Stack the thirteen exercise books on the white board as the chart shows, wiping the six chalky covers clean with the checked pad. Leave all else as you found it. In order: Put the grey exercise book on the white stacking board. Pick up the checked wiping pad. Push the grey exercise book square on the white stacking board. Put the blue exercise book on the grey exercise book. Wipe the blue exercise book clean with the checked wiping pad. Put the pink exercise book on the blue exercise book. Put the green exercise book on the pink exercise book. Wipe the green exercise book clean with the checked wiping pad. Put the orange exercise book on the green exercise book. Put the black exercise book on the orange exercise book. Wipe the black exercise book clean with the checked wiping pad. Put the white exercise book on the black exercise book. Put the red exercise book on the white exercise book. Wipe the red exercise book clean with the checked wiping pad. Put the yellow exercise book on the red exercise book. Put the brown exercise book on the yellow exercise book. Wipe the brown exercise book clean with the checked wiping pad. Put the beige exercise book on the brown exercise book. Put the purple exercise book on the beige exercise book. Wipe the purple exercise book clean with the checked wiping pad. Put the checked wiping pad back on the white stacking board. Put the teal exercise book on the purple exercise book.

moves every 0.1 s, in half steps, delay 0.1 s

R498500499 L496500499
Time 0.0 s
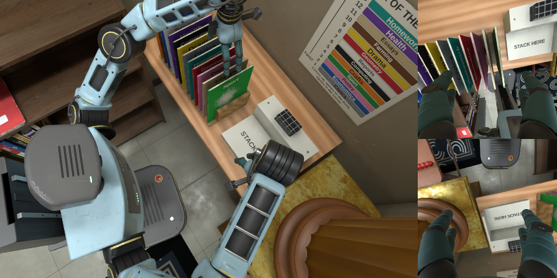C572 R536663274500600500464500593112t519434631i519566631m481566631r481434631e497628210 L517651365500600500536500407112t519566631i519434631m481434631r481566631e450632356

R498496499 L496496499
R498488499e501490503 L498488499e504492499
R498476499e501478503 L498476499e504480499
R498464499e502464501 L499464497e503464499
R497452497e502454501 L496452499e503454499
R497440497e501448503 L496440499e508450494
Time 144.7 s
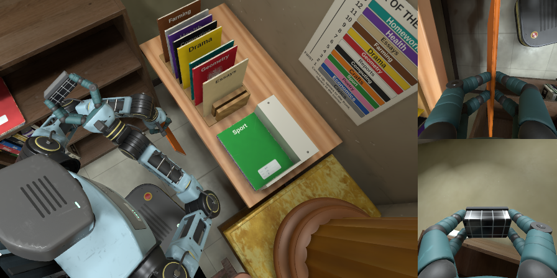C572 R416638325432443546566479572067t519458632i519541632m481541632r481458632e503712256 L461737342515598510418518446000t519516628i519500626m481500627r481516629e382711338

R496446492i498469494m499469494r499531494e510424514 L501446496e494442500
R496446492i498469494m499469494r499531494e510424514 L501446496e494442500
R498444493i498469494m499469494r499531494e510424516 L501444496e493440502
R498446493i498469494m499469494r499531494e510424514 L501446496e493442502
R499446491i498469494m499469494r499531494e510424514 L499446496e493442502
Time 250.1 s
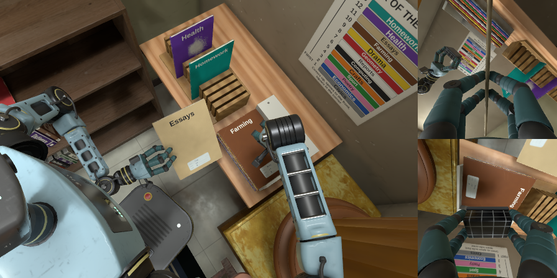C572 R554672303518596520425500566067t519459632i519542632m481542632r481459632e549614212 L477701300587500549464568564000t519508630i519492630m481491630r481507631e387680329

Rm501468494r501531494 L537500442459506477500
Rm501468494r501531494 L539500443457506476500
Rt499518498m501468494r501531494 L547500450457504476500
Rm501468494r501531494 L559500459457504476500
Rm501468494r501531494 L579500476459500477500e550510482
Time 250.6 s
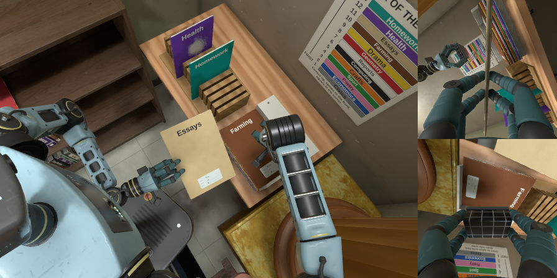C572 R554672303518596520425500566067t519459632i519542632m481542632r481459632e549614212 L484701290589500546477587544000t519508630i519492630m481491630r481507631e392685323

Rr501531494 L596500494458496479500e560506481
L615502514462492480500e569500481
L625502528466490481500e571496480
L626500539472490483500e571492480
L619500541475490486500e569490481
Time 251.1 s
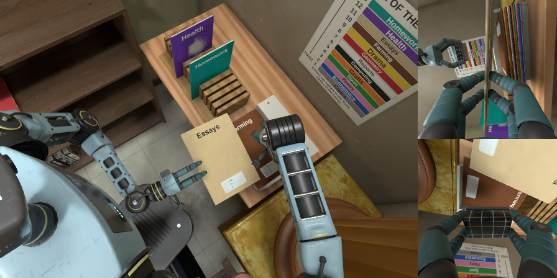C572 R554672303518596520425500566067t518459632i519542632m481542632r481459632e549614212 L503701290587500549491598517000t519507630i519492630m481491631r481507630e406688315

L603500538479490487500e562488483
L586500533482492490500t500481490i500531479
L562500523488494492500
L541500515493496496500
L521500506
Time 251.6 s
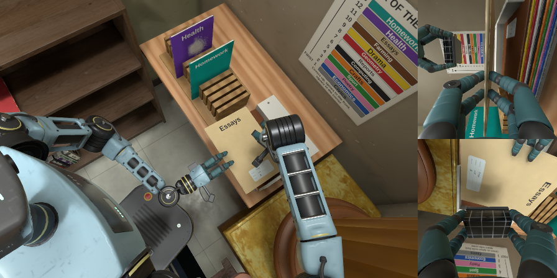C572 R554672303518596520425500566067t518459632i519542632m481542632r481459632e549614212 L524701297583500555499600502000t519507630i519492630m481491631r481507630e419686310

L510500503
hold
hold
hold
hold
L506512495500500500500
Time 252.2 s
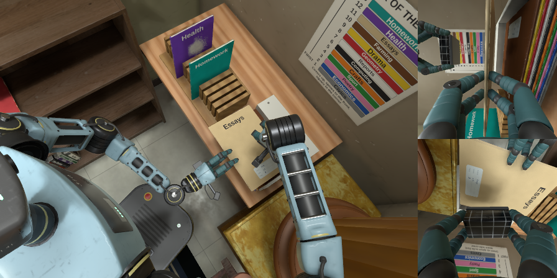C572 R554672303518596520425500566067t518459632i519542632m481542632r481459632e549614212 L526701299583500556500600500000t519507630i519492630m481491631r481507630e420686309

L512524495499500502500
L518544495497500503500
L521558494496500505500
L516566495496500507500t500482490i500531477
L512568495496500507500
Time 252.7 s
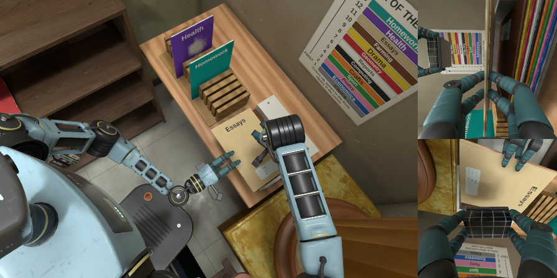C572 R554672303518596520425500566067t518459632i519542632m481542632r481459632e549614212 L529708299583503556498600499000t519507630i519492630m481491631r481507630e422686306

L505556497496502505500
Ri499469494r501531494 L503544497t500486494i500525485m500526485r500476486
Ri499469494 L501528496499502504500t500495498i500509496m500509496r500491496
Ri499469494 Lt500501500i500499500m500498500r500501500
Rt501518498i499469494 L501506496499502502500t500503499i500497500m500496500r500502499
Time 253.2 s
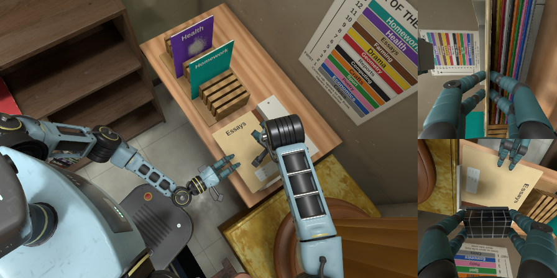C572 R554672303518596520425500566067t518459632i519542632m481542632r481459632e549614212 L530718298583506556495600496002t519509630i519491631m481490631r481509631e424686301

Ri499469494 Lt500504499i500495500m500494500r500504499
Ri499469494 Lt500507500i500493500m500493500r500508499
Ri499469494 Lm500495500r500508500
Ri499469494 Lt500504501r500505500
Ri499469494 L497502495r500502501
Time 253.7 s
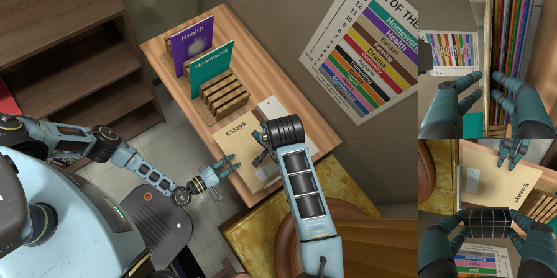C572 R554672303518596520425500566067t519459632i519542632m481542632r481459632e549614212 L531718298583507555495600496016t519516630i519484631m481483631r481516630e424686302

Ri499469494 L477502480e488502513
Ri499469494 L456498467e474508517
Ri499469494r501531494 L456482467500504500500
Ri499469494r501531494 L472468481500506500500
Ri499469494r501531494 L508468502
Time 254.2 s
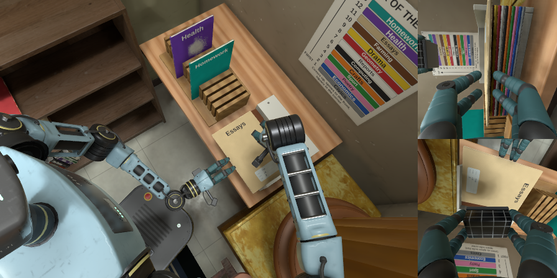C572 R554672303518596521425500566067t519459632i519542632m481542632r481459632e549614212 L525716294584507554494600496018t519517630i519483631m481483631r481517631e421687303

Ri499469494r501531494 L536480518
Ri499469494r501531494 L547492523
Ri499469494r501531494 L544500520
Ri499469494r501531494 L529500513
hold
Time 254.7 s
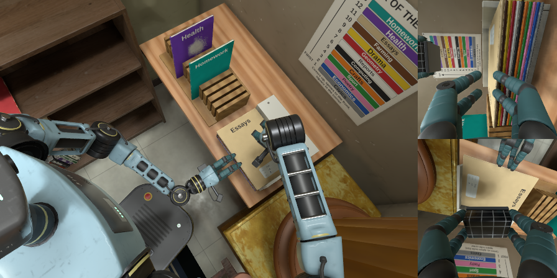C572 R554672303518596520425500566067t519459632i519542632m481542632r481459632e549614212 L531713298585507553495600496018t519517631i519483631m481483631r481517631e423686305

hold
hold
hold
L497502495
L486498490502502501500
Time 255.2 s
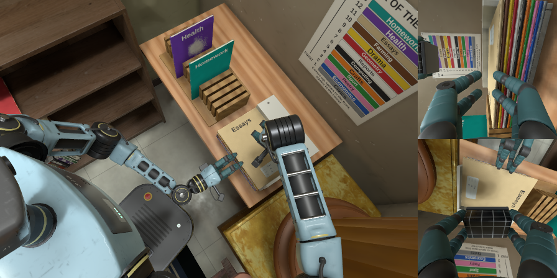C572 R554672303518596521425500566067t519459632i519542632m481542632r481459632e549614212 L532713298584507553494600496018t519517631i519483631m481483631r481516630e424685305

L473494492504500501500t500496499i500507498m500507498r500493498
L459488498508500502500t500490496i500517493m500517493r500483493
L450484520515496507500t500484493i500526488m500526488r500474487e462498549
L442482545522496511500t500501501i500500501m500500501r500499501
L437490575531496516500t500506504i500490505m500491504r500509504
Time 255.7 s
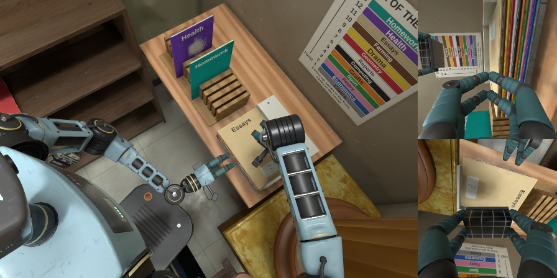C572 R554672303518596521425500566067t519459632i519542632m481542632r481459632e549614212 L525711299584507554492600500000t519508627i519497626m481494627r481506627e419687308

L431498594536498519500i500489505r500509504
L425504607541500523500r500506502e425468594
L422504610541502523500i500497501
L424504611543502524500
L427502607543502524500
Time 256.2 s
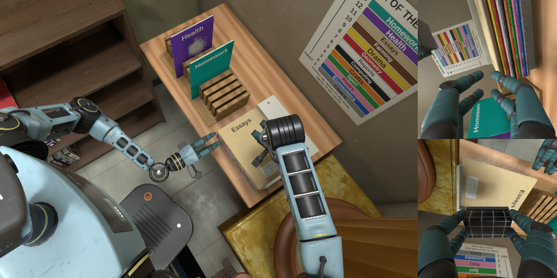C572 R554672304518596521425500566067t519459632i519542632m481542632r481459632e549614212 L509710321583505555476593528012t519514631i519486631m481486631r481514631e403681327

L431500602543500524500e429448566
L432496598542500526500e434446559
L435494595540500525500e438444552
L435494595542500526500e438444546
L435494595543500524500e440444538
